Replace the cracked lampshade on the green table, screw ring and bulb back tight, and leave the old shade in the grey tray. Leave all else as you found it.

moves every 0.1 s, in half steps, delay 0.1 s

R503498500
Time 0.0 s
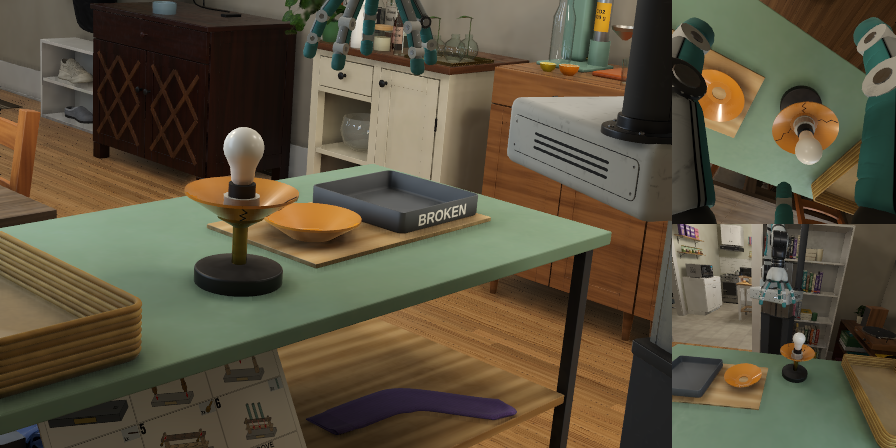C516 R516553642500600500407500463158t500410647i585472647m553573647r447573647l415472647e593444594

R496498499500516500500t500504500i496501500m498497500r502497500l504501500
R486500498500540500500t500507500i493502500m496494500r504494500l507502500
R473500496500564500500t500510500i491503500m494492500r506492500l509503500
R465502497500584500500t500510500i491503500m494492500r506492500l509503500
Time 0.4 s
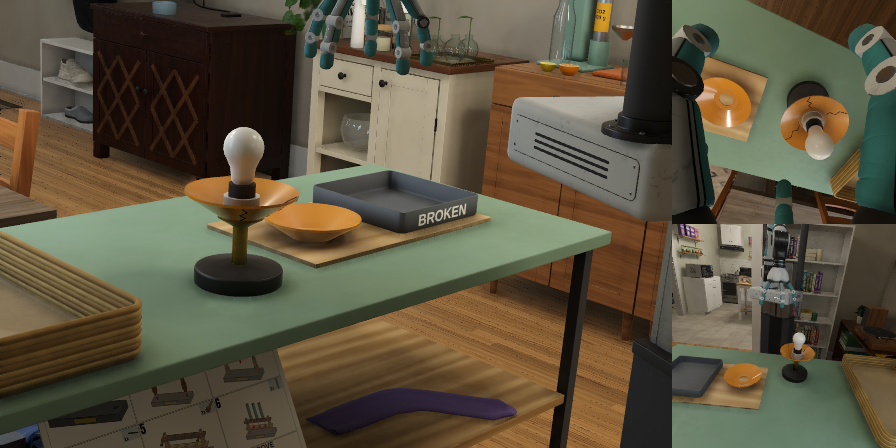C516 R513553642500600500401500484152t500416647i580474647m549568647r451568647l420474647e591444594

R462502497501594501500t500508500i490503500m494492500r506492500l510503500
R462502497500596503500t500506500i490503500m494492500r506492500l510503500
R462502497499596501500t500505500i490504500m494491500r506491500l510504500
R460504495500596500500t500506500i490504500m494491500r506491500l510504500
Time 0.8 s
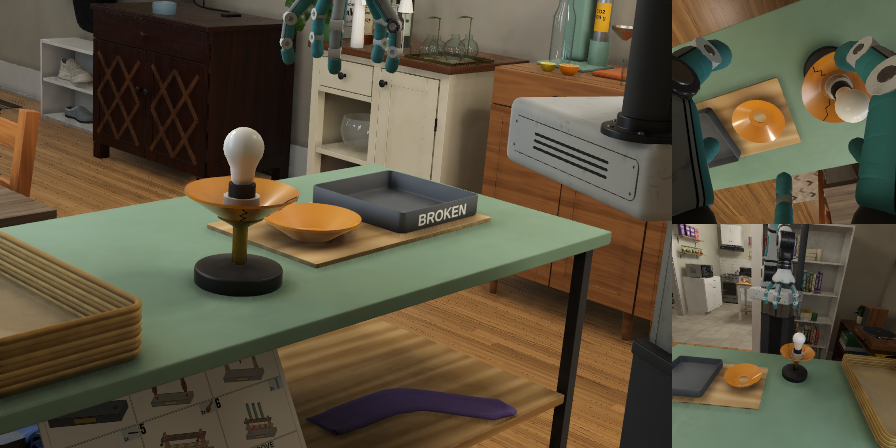C516 R504554641500600500415500552128t500426647i568478647m542558647r458558647l432478647e585447596

R460504495500596500500t500507500i490504500m494491500r506491500l510504500
R462504497501596501500t500507500i490503500m493491500r507491500l510503500
R462504497501596501500t500508500i489503500m493491500r507491500l511503500
R463506495499596501500t500508500i490503500m494492500r506492500l510503500
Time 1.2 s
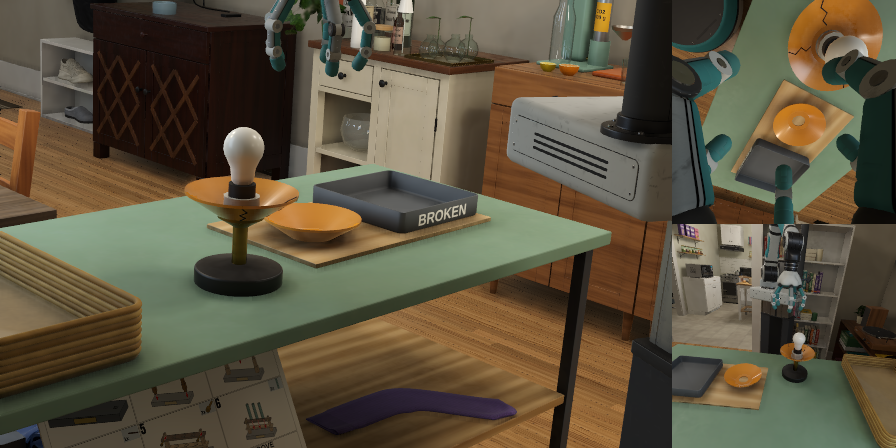C516 R494556641501600500472500596105t500435647i556482647m534547647r466547647l444482647e578450599

R463508495499596501500t500509500i495501500m497496500r503496500l504501500
R462508497501596501500t500508500i497501500m498497500r502497500l503501500
R462508497501596501500t500504500
R463510495500596500500t500505500
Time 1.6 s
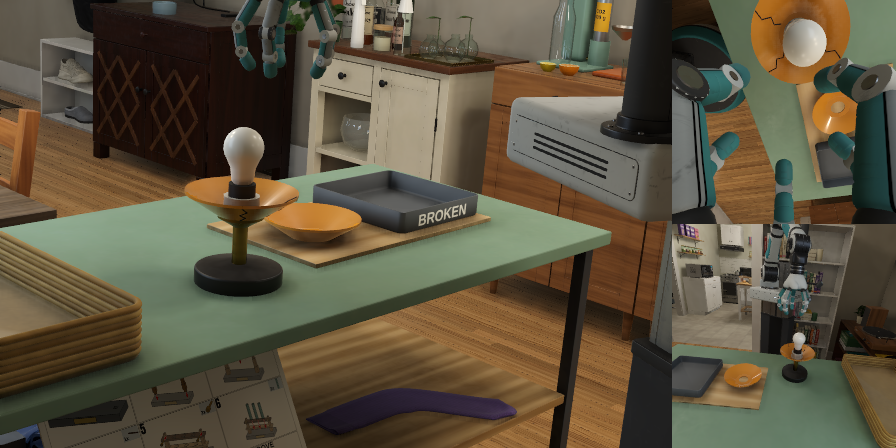C516 R485558640500600500545500590088t500445647i549484647m530541647r470541647l451484647e571454600

R463512495500598500500t500502499i496501499m498497499r502497499l504501499
R465516497501600501500i499500500m500500499r500500499l501500500
R467522497501600501500t500502500m500501500r500501500
R472526495500598503500i501500500m501501500r499501500l499500500
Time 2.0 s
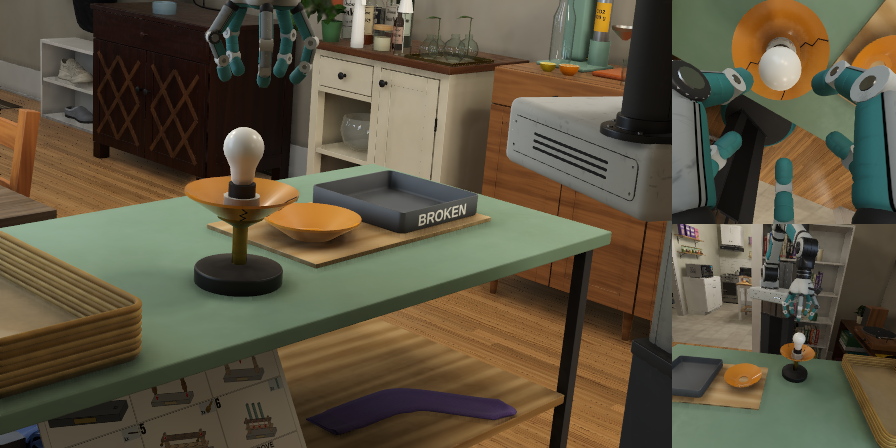C516 R476562640500600500594499534084t500448646i547485647m529540646r471540646l453485647e564459602

R482530496500580503500
R493532499500554500500
R500522500500528500500
R503508500500510500500
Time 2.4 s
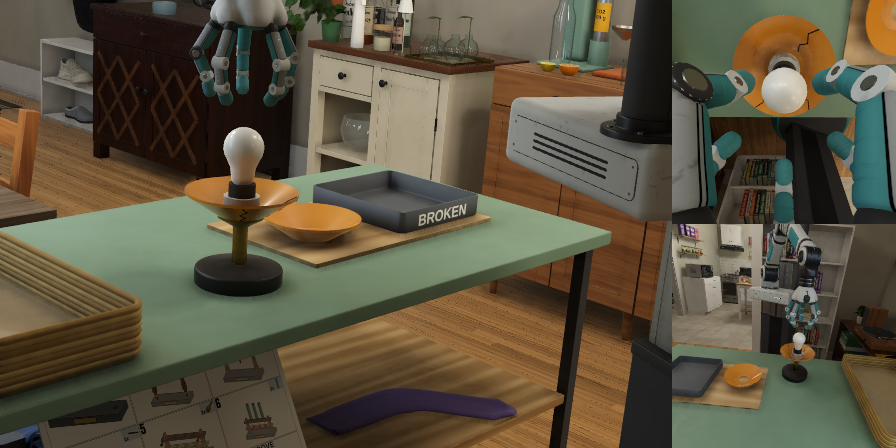C516 R472569640500600500598500482084t500450647i547485647m529540646r470540646l453485647e559464603

R504498498
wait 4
R504496498
hold
R504496498
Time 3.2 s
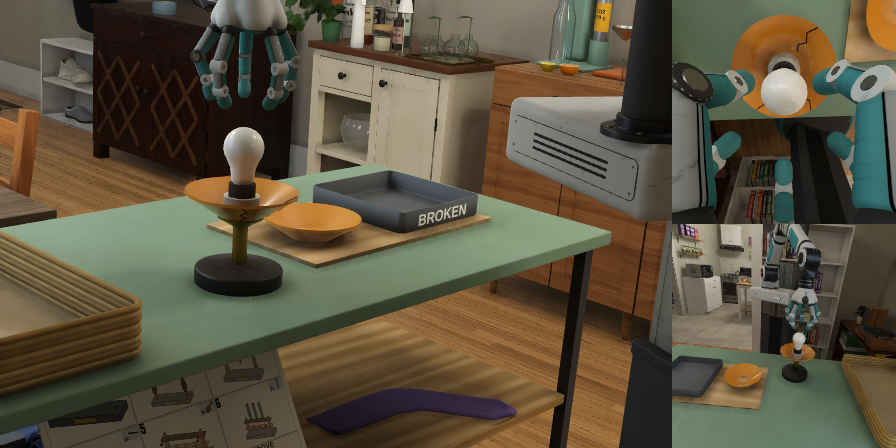C516 R472569639500600500598500480084t500450647i547485647m529540646r470540646l453485647e558464603

hold
hold
R503522497501502501500t500502500i498501500m499499500r501499500l502501500
R503550497501506501500t500505500i495502500m497496500r503496500l505502500
R501566499t500505500
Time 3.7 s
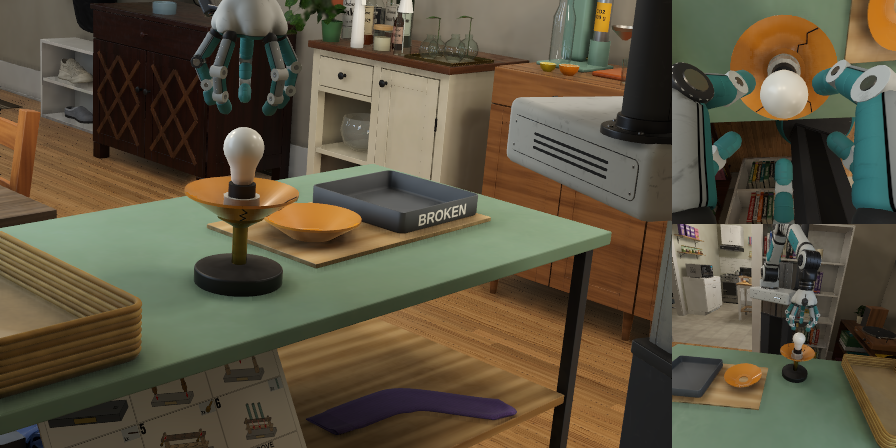C516 R472573639500600500598500479083t500451647i547485647m529540646r471540646l453485647e558465603

R503568500t500505500i495501500m497496500r503496500l505501500
R503552500t500503499i496501499m498497499l504501499
R504532498t500509498i488504497m493490497r507490497l512504497
R504514498t500501500i499500500m499500500r501500500l501500500
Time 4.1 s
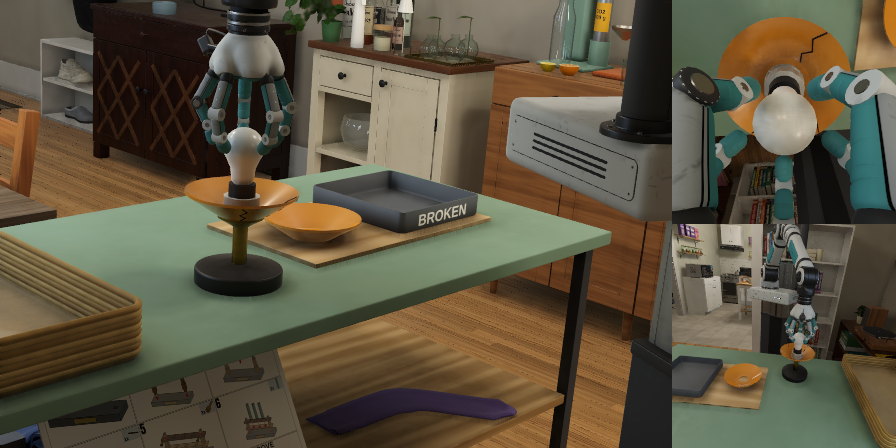C516 R472586639500600500597500478071t500457646i541487646m526535646r474535646l459487646e554470605

Rm501501501r500501501
hold
hold
Rt500502500i499501500m499499500r501498500l501501500
Rt500505500i496502500m497497500r503495500l504502500
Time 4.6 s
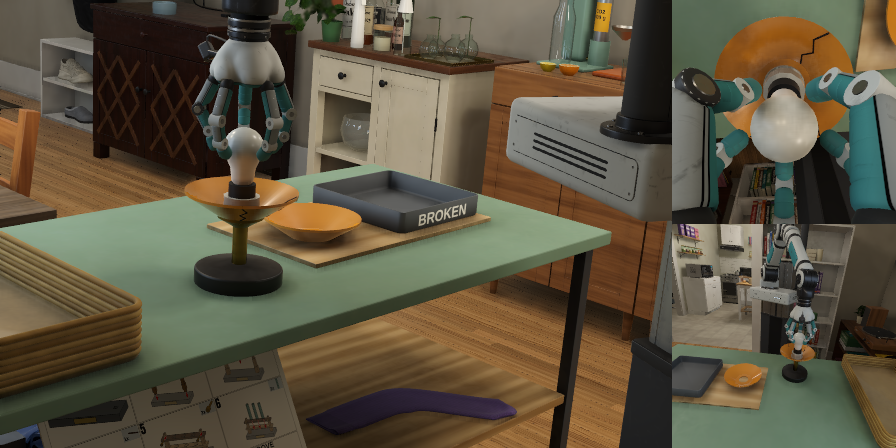C516 R472587639500600500597500478069t500458647i540487646m525534646r475535647l460487646e553471606

hold
Rt500505500i496501500m497497500r503496500l504501500
Rt500505500i496501500m498496500r503496500l504501500
Rt500505500i496501500m498496500r503496500l504501500
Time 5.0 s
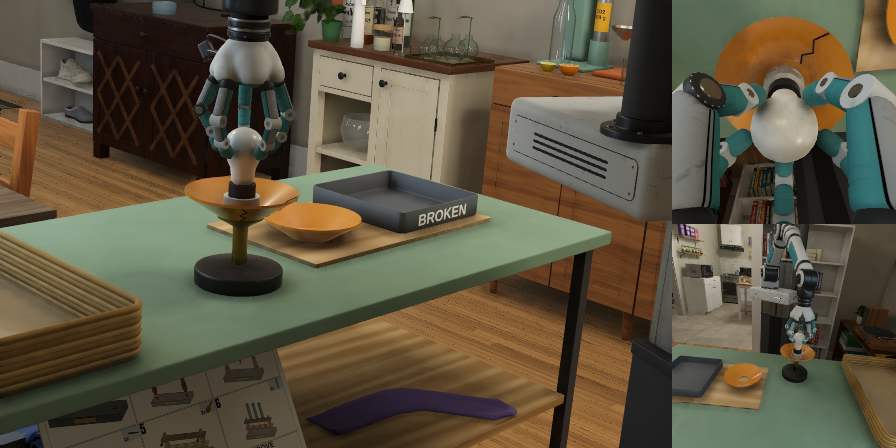C516 R472587639500600500597500478058t500464647i536489646m522531646r478530647l464489646e553471606

Rt500502500i496501500m498496500r503496500l504501500
Rt500499500i500500501m497496500r500500499l504501500
Rt500502500i499500500m499499500r502497499l501500500
Rt500508497i492503497m495494497r506492496l507502497
Rt500513495i484505493m491488494r510486493l514505494
Rt500515494i481506492m489485492r512483492l518506492
R503498497500498500500
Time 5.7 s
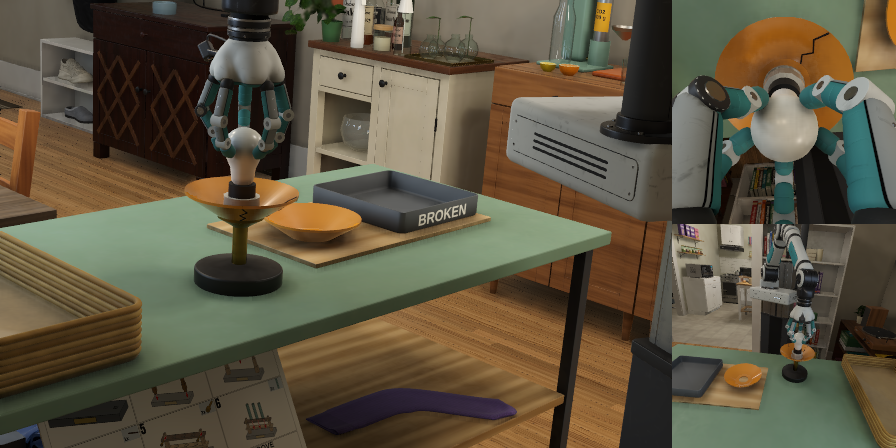C516 R472587639500600500597500478052t500466646i533489646m520528646r480527646l468490646e553471606

R503498497500482500500i483506493
R501498499500466500500l516505493
R501498499500458500500i482504493m491485493r513485492l516507493
R504498498500452500500i482501493m493483493r515486492l515509493
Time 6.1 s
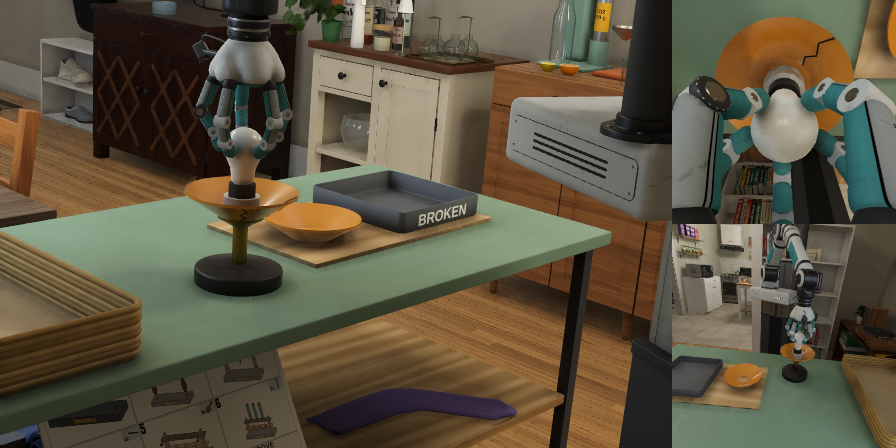C516 R472587639500600500600500491051t500467646i533492646m518529646r478525646l469488646e553471606

R504498498500434500500
R503498497500414500500i482500493m495482493r516487492l515511493
R503498497500402500500
R503498500500398500500
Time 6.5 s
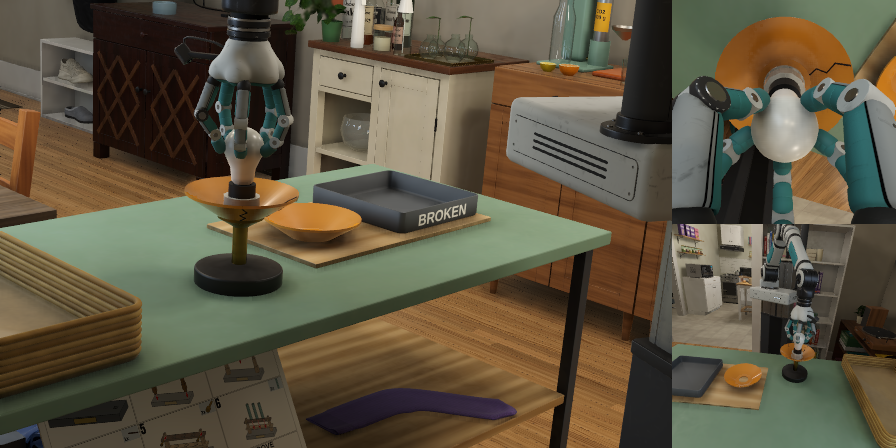C516 R472587639500600500592500539051t500467646i533491646m519528646r480526646l469489646e553471606

R501498501500396500500i481502492m490484492l514507493
R500498500500396500500
R500498500500398500500
R501498499500398500500
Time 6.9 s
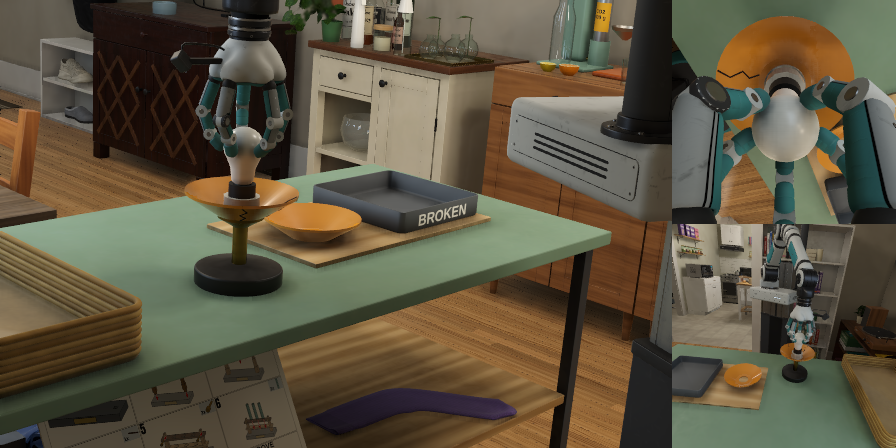C516 R473587639500600500537500593051t500467646i533490646m521527646r481527646l470490646e553471606

R501498499500398500500
R501498499500396500500
R500498497500396500500
R500498497500398500500
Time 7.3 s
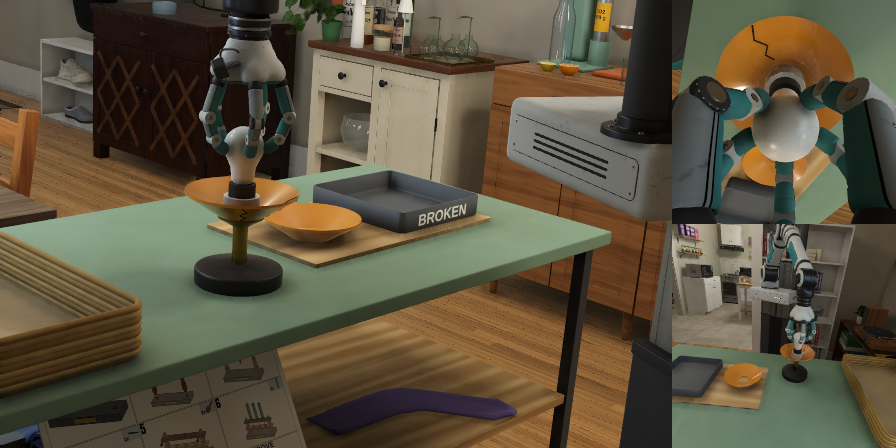C516 R473587640500600500460500592051t500467646i533490646m520527646r481527646l469490646e553471606

R500498497500398500500
R500498497499396501500
R501498496499396501500
R501498496501398501500
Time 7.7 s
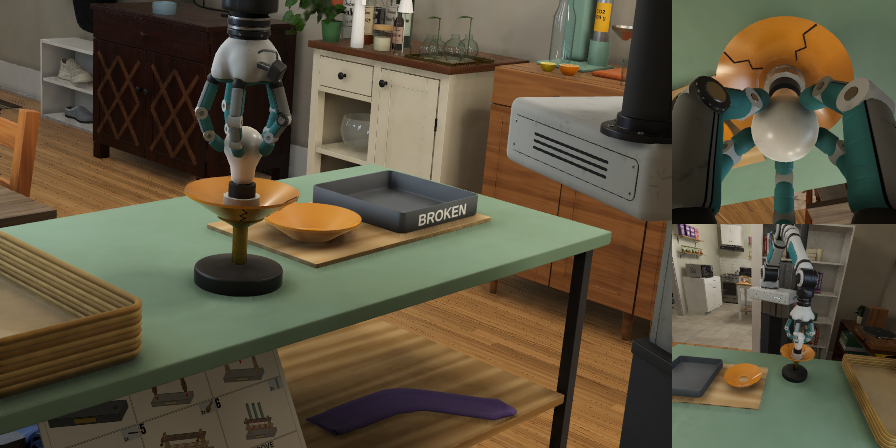C516 R473587640500600500407500536051t500467646i533490646m520527646r481527646l469490646e553471606

R501498496501398501500
R501498496500398500500
R501498496500398500500
R504498496500396500500
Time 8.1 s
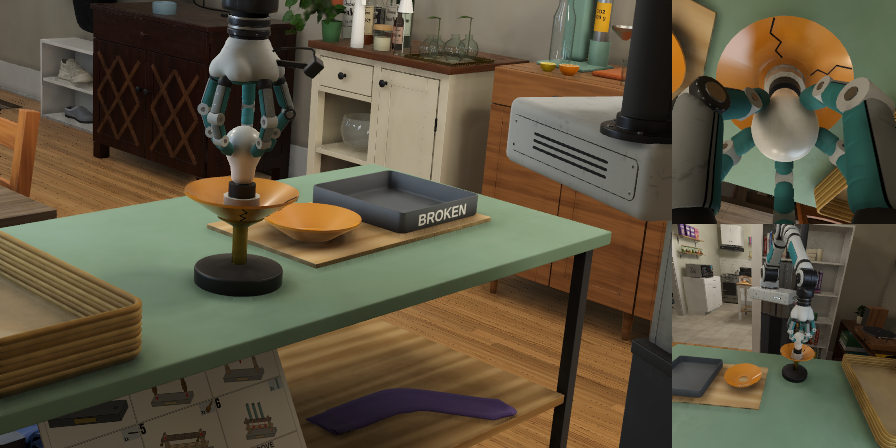C516 R472587640500600500408500460050t500467646i533490646m520527646r481527646l469490646e553471606

R504498496500396500500
R504498496500398500500
R504498496499398501500
R504498496499396501500
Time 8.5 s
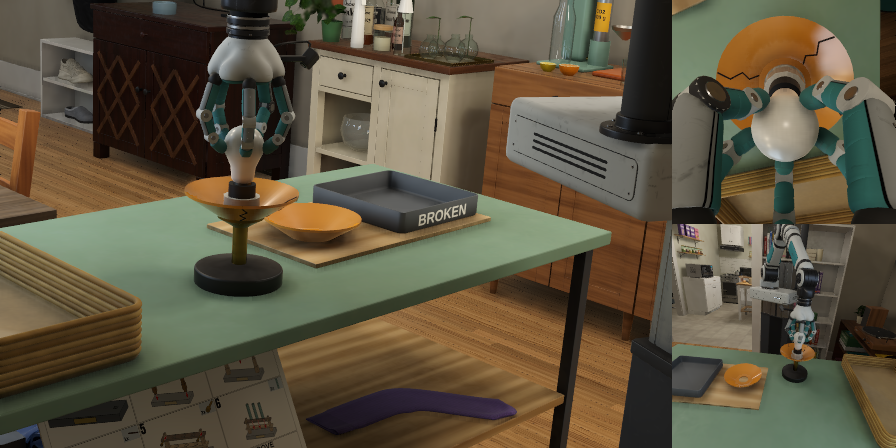C516 R472587640500600500464500407050t500467646i533490646m520527646r481527646l469490645e553471606

R506498497500396500500
R504498498500398500500
R504498498500398500500
R504498498500408500500
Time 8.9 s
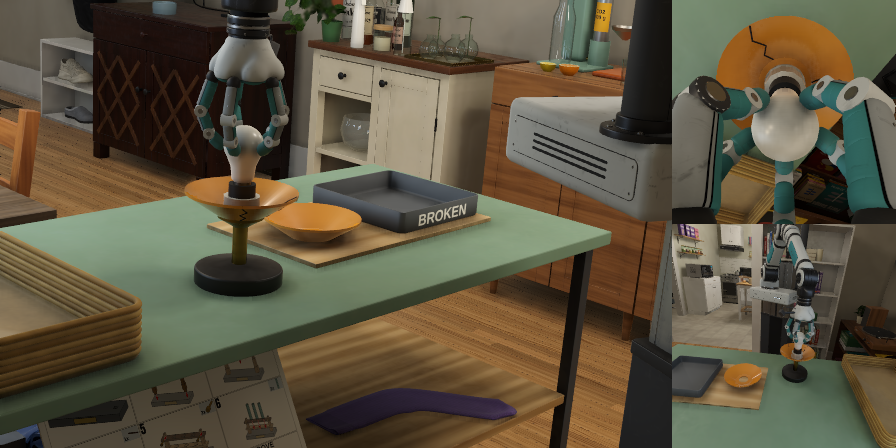C516 R472586639500600500541500409050t500467646i533489646m521527646r481527646l470490645e553470606

R504498498500422500500
R504498498500450500500
hold
hold
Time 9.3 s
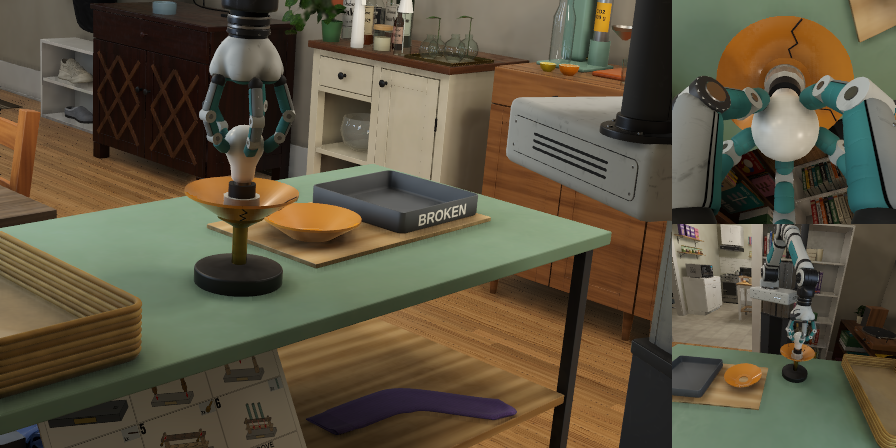C516 R472586639500600500584500446050t500467646i533489646m521527646r481527646l470490645e553470605

Rt500511496i483503494m492486494r511488494l512505495
R503498500500502500500t500505498i493501498m496494498r505495498l505502498
Rt500499500i501500500m500501500r499500500l499500500
hold
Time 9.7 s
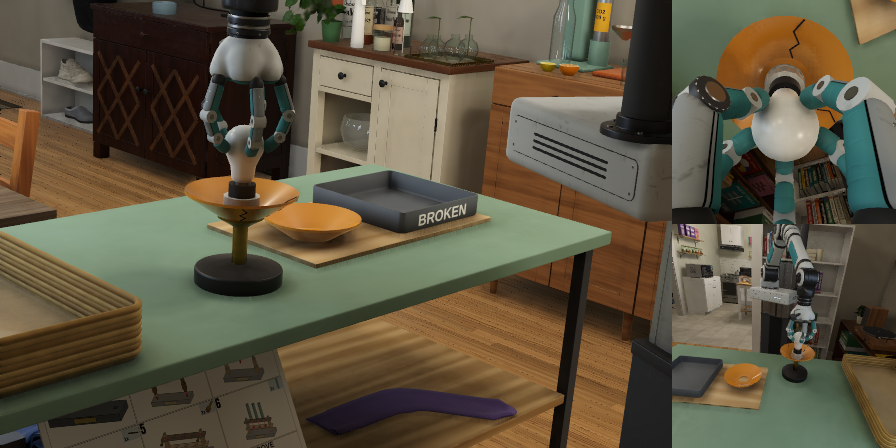C516 R472586639500600500584500446052t500466646i534489646m521528646r481527647l469490646e553470605

Rm500501500r500501500
R504500498500506500500t500499500i501500500r500501500l499500500
R504500498500534500500t500498500i502499500m501501500r499502500l498499500
R503498500500564500500t500493500i506498500m504505500r496505500l494498500
R503498500500584500500t500493500l493497500
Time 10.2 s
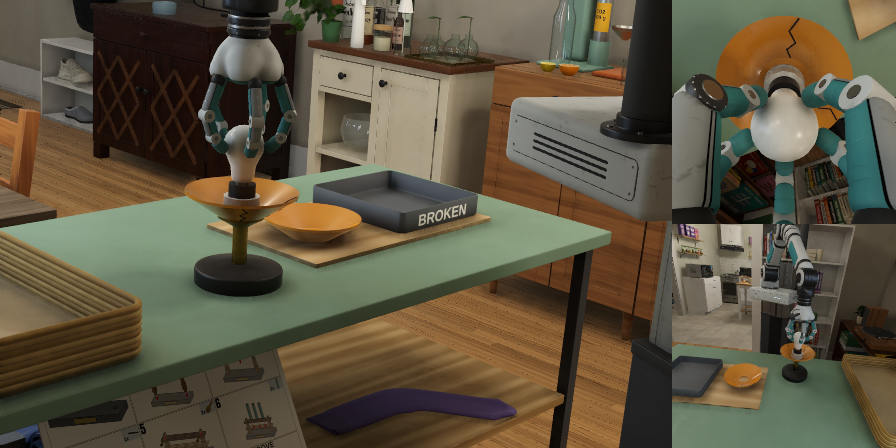C516 R472586639500600500578500437056t500464647i535489646m522529646r480529647l466490646e553470606

R501498499500596500500t500496500i503499500m502503500l495498501
R503498497500600500500l498499501
R503496497500600500500
R503496500500602500500
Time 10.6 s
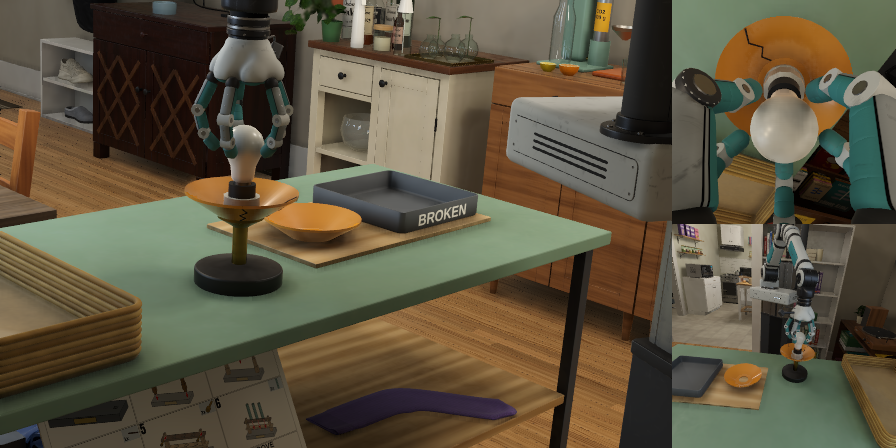C516 R472587639500600500518500402067t500458647i540487646m525533646r476534647l460487647e553471606

R503498500500602500500
R504498498500602500500
R503498497500602500500
R501496499500600500500
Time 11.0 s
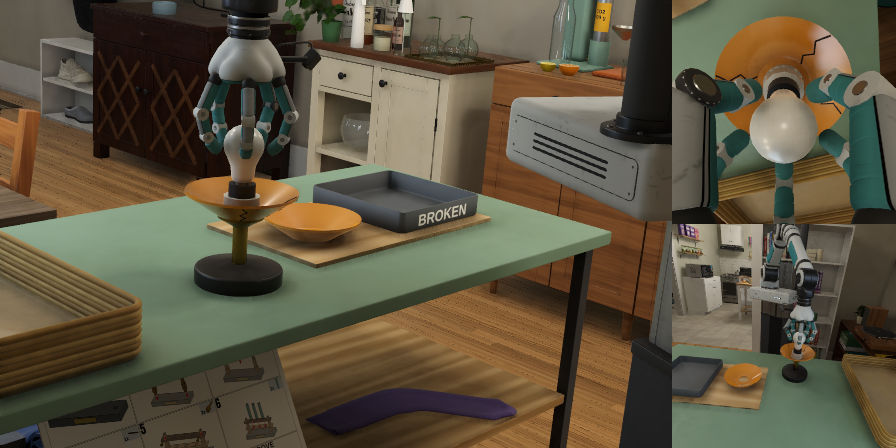C516 R472587639500600500444500417067t500458647i540487646m525533646r476534647l460487647e553471606

R501498499500600500500
R503498500500602500500
R504498498500602500500
R504496498500600500500
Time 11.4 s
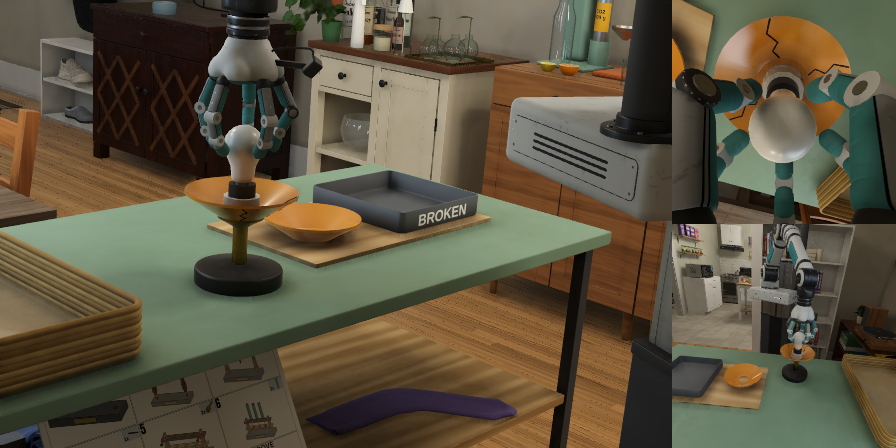C516 R472587639500600500402500481067t500458647i540487646m525533646r476534647l460487647e553471606

R503496500500600500500
R503498500500602500500
R503498500500602500500
R503498497500602500500
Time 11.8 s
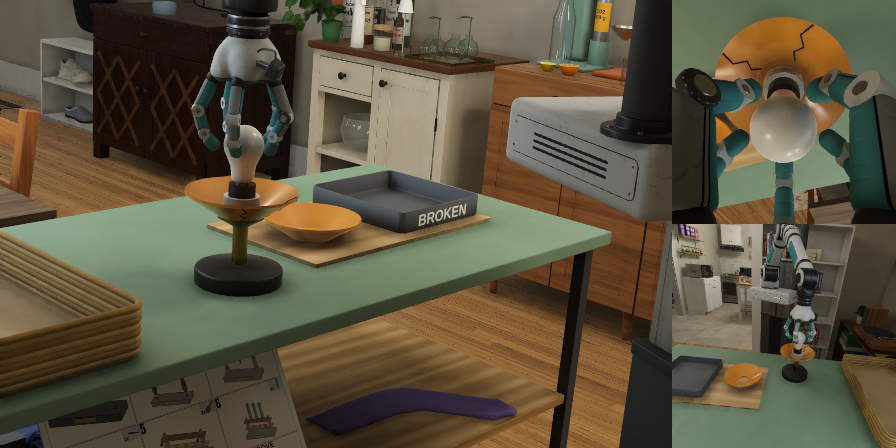C516 R472586639500600500417500555067t500458647i540487646m525533646r476534647l460487647e553471606

R503498497501602501500
R504498498501600501500
R503496500500600500500
R503496500500602500500
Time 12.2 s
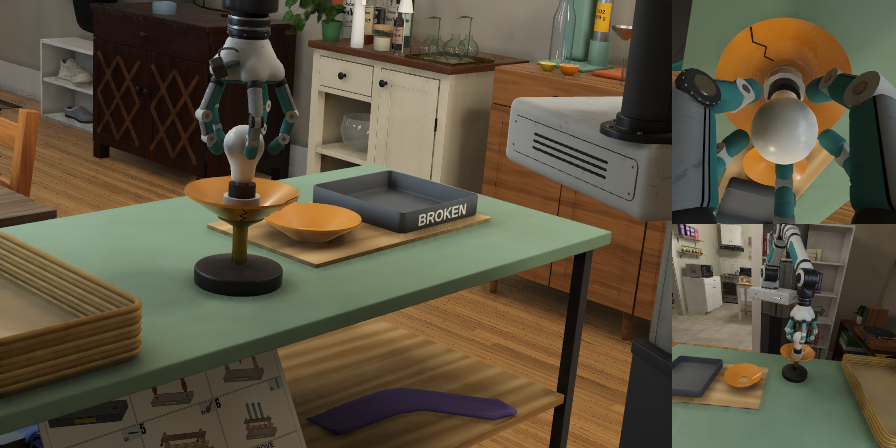C516 R472587639500600500480500598067t500458647i540487646m525533646r476534647l460487647e553470605

R501498499500602500500
R501498499500600500500
R504498498500590500500
R504498498500574500500
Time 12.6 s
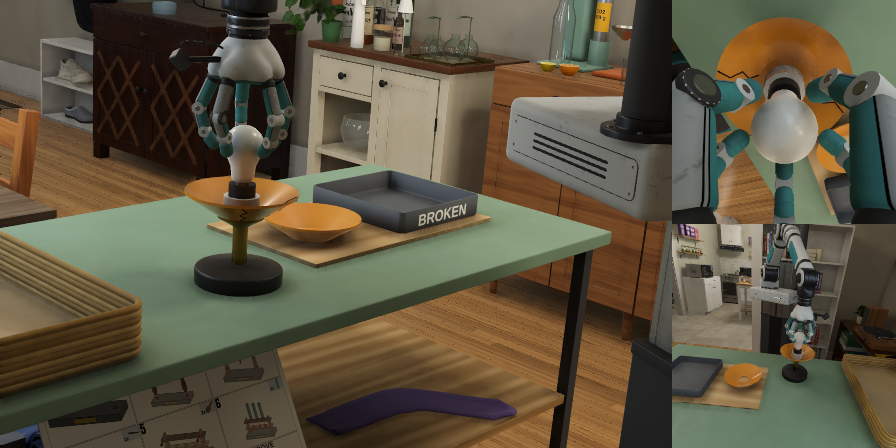C516 R472586639500600500554500584067t500458647i540487646m525533646r476534647l460487647e553471606

R503498500501544501500
R503498500501516501500
R503496497
hold
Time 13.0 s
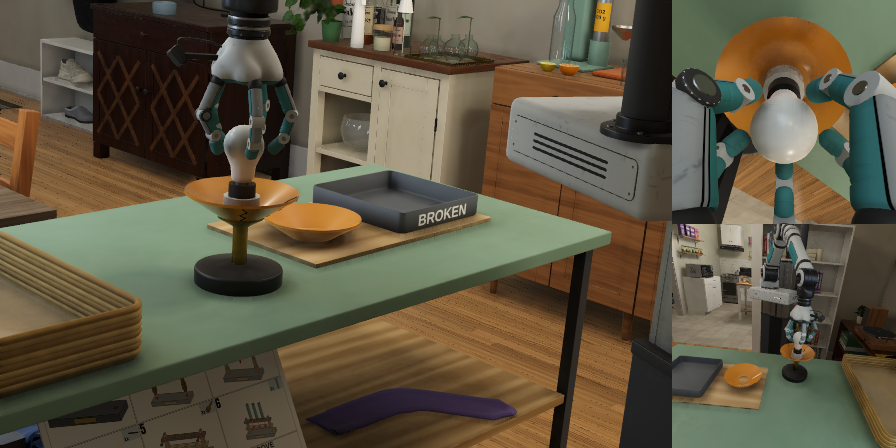C516 R472587639500600500581500559067t500458647i540487646m525533646r476534647l461487647e553470606

hold
R503498500
Rt500503500i497501500m498498500r502497500l503501500
Rt500505500i496501500m497497500r503495500l505502500
Rt500505500i496501500m497497500l505502500
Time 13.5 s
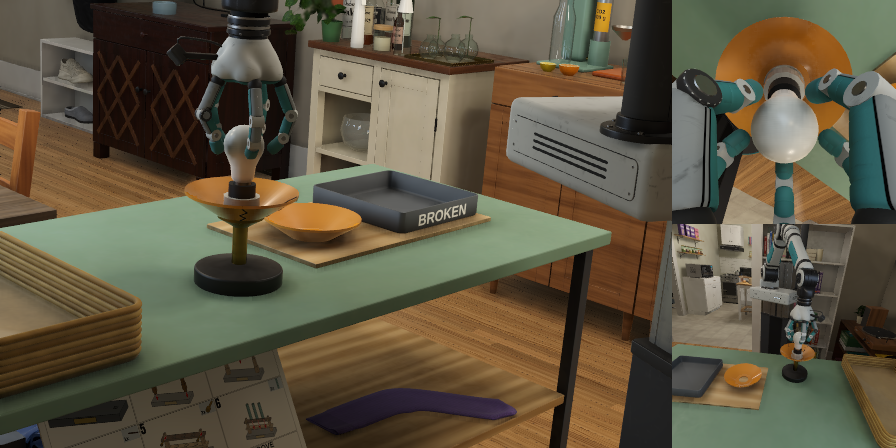C516 R472586639500600500581500559064t500460647i538488646m524532646r477532647l462488647e553470605

Rt500505500i496501500m497497500r503495500l505501500
Rt500505500i496501500m498496500r503495500l505501500
Rt500505500i496501500m498496500r501499500l505501500
Rt500499500i496501500m501500500l501500500
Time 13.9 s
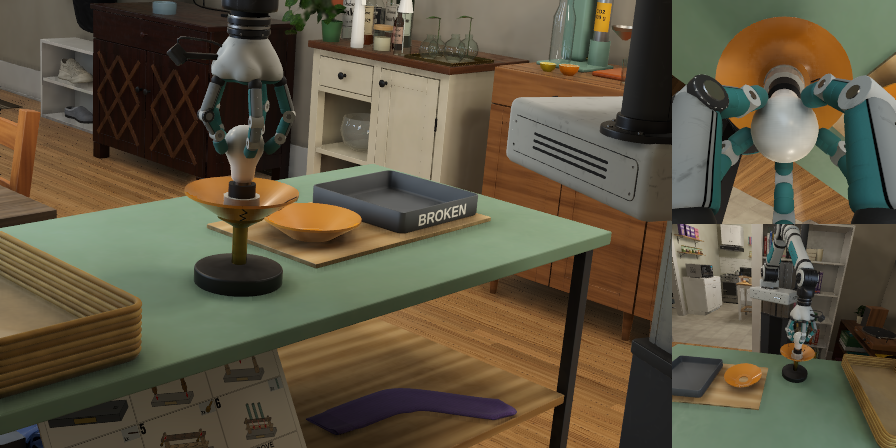C516 R472586639500600500581500559055t500465647i534489647m521529647r479529648l467489647e553470605

Rt500504498i495502498m496496498r505493497l506502497
Rt500510496i489504495m492489495r510487494l513504494
Rt500514494i483506492m488484492r513482490l520507491
R501498499500484500500t500513495m489485493r513483491
R501498499500454500500l518506492
R503496500499428501500
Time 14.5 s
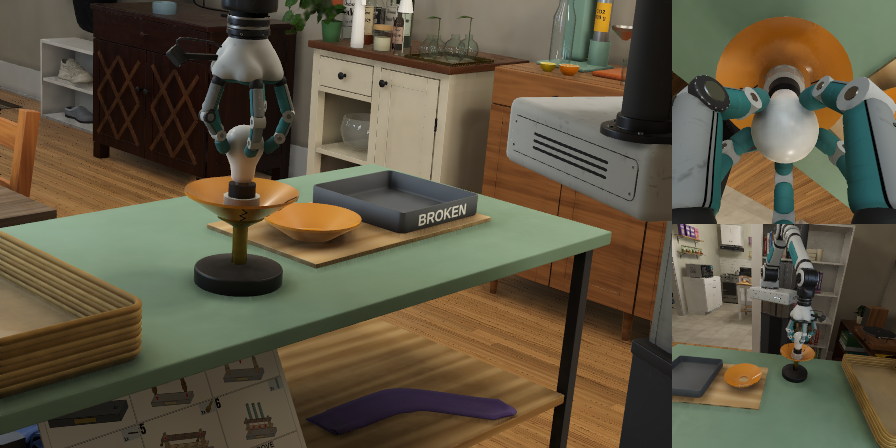C516 R472587639500600500575500567052t500467646i532490646m520528646r480527646l469490646e553471606

R503496500499410501500
R501496499500400500500
R501496499500398500500
R501496499500398500500
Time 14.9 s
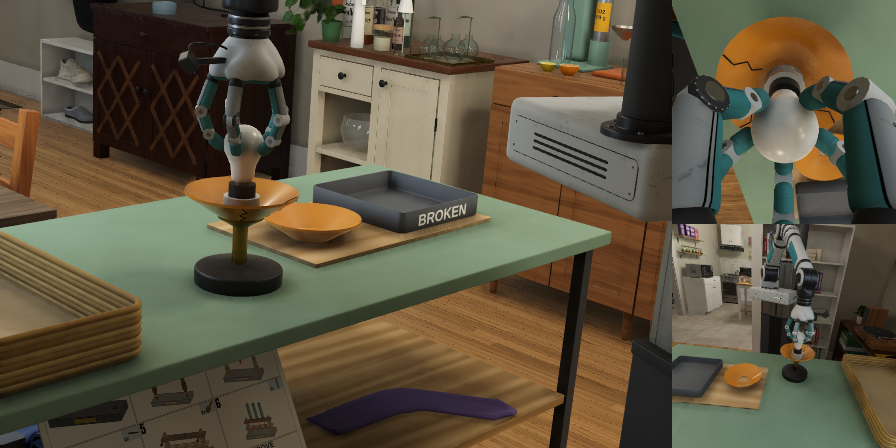C516 R472586639500600500514500599051t500467646i532490646m520528646r480527646l469489646e553470606

R501496499500398500500
R501496499500398500500
R501496499499398501500
R501496499499398501500m490485493l517507492
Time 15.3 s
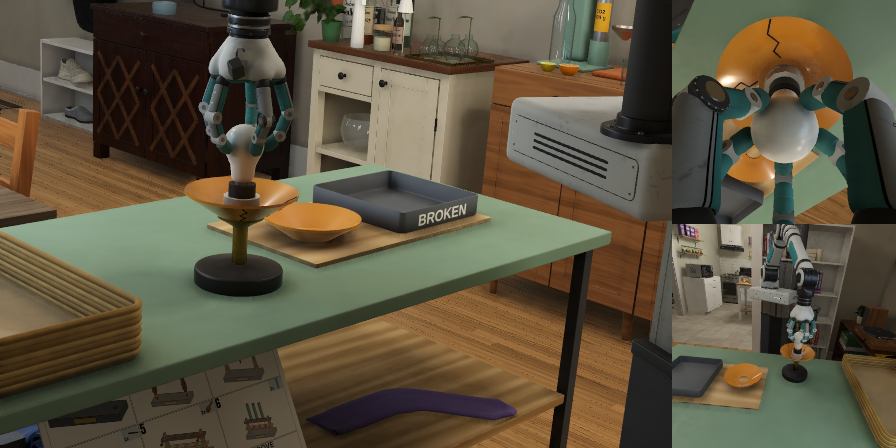C516 R473586639500600500440500580051t500467646i532490646m520528646r480527646l469489646e553470606

R501496499500398500500
R501496499501398501500
R501496496500398500500
R501496496500398500500
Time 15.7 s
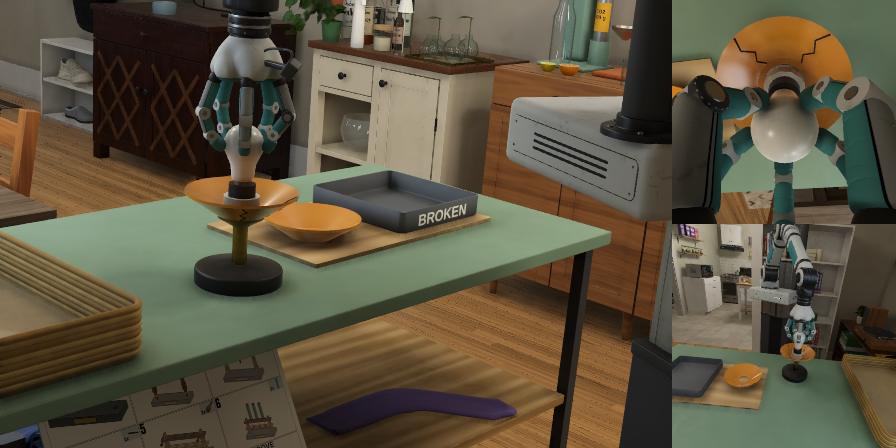C516 R473586640500600500401500515051t500467646i532489646m520528646r480527646l469489646e553470606

R503496497500398500500
R503496497500398500500
R503496497500398500500
R503496497500400500500
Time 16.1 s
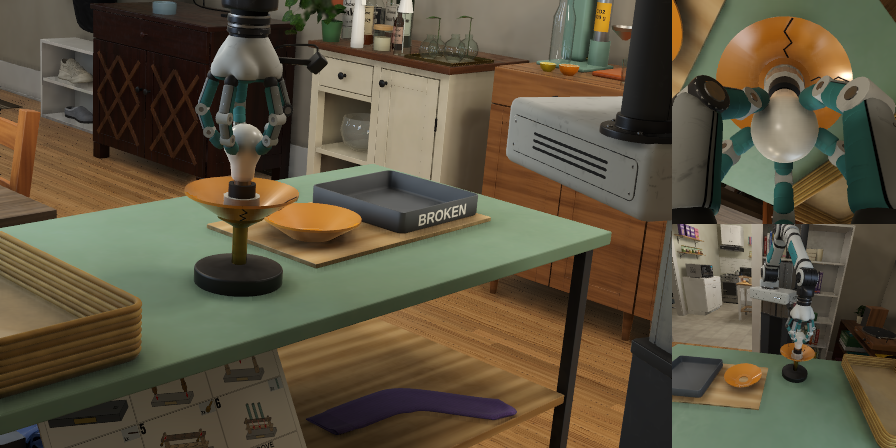C516 R472586640500600500420500440051t500467646i532489646m520528646r480527646l469489646e553470606

R503496497500400500500
R503496497500398500500
R503496497500398500500
R503496497500398500500
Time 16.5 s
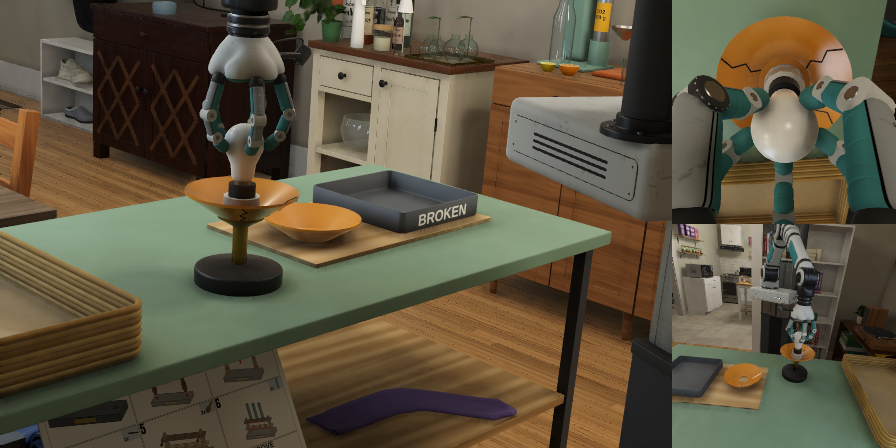C516 R472586640500600500484500401051t500467646i532489646m520528646r480527646l469489646e553470606

R503496497500398500500
R503496497499398501500i483505493r512484492l517508493
R504496498499402501500
R504496498500414500500
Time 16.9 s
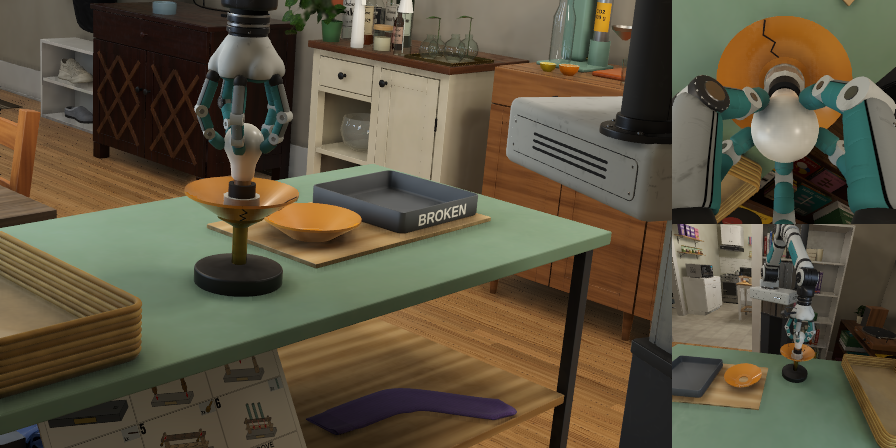C516 R472586639500600500558500419051t500467646i532489646m520527646r480527646l469490646e553470606

R503496497500436500500
R504496498500468500500
hold
hold
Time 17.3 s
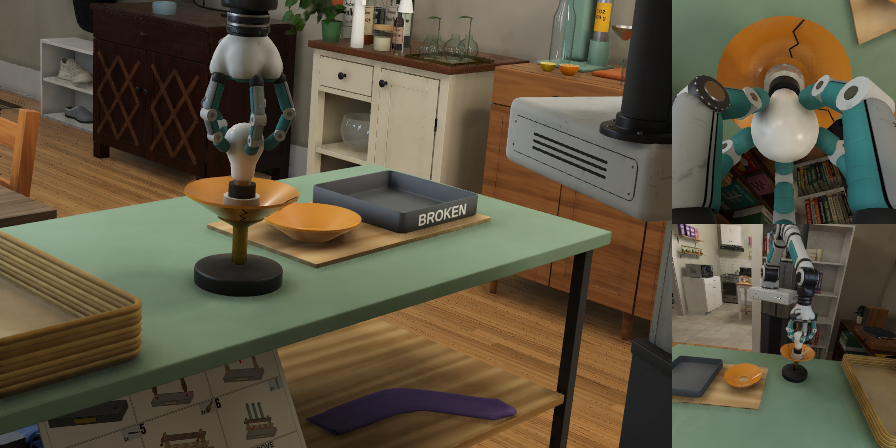C516 R472586639500600500585500447051t500467646i532489646m520527646r481527646l469490646e553470605

R504498498t500511496i486505495m491488494r510486494l514506494
R504498498500502500500t500505499i494502498m496495498r504494498l506503498
Rt500499500i501500500m500500501r499500500l500500501
Rm500501500l499500500
Rm500501500r500501500
R503500500500506500500t500500499i500500499m500501499r500501499l499500499
